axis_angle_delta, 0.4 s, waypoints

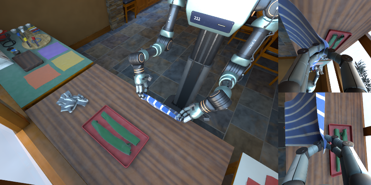R 553 -124 1035, 29 47 -84, 95 0 32, 0, tips 0 -4 143, 12 7 145, -12 5 145. L 555 122 1036, 28 -47 -84, 95 24 19, 0, tips 0 3 143, 12 -3 145, -12 -4 145. Base. Camera 979 168 1724, -49 -38 -78, -61 79 0

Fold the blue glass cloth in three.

right position: 2.6 -0.2 -0.1; rotation: 0.36 0.89 0.27 1.2; thumb: 0.0 1.4 -0.8; index: 0.0 -1.2 -0.6; middle: 0.0 -1.2 -0.6
left position: 2.6 0.1 0.0; rotation: -0.07 0.60 -0.79 0.8; thumb: 0.0 -1.5 -0.9; index: 0.0 1.2 -0.6; middle: 0.0 1.2 -0.6
base: 0.0 0.0 0.0
